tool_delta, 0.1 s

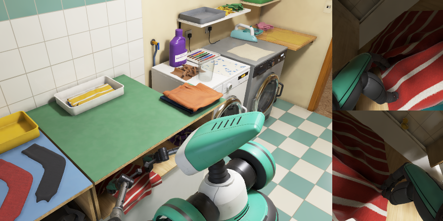R -103 1201 1167, -5 100 3, -68 -5 73, 0, tips 14 38 124, 23 49 125, 6 50 124, -10 43 56, -22 42 51. L -258 1213 1001, 0 100 2, 74 1 -67, 64, tips 15 -7 124, 24 -86 125, 6 -87 125, -10 -41 65, -21 -39 59. Base. Camera 1791, 0 55 83, 100 0 0

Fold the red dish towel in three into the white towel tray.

R500500500t503520492i498491497m500492496r500500500l501500500 L500501504500500500508t500506499i500500500m500497500r500501501l500500500 B500500500
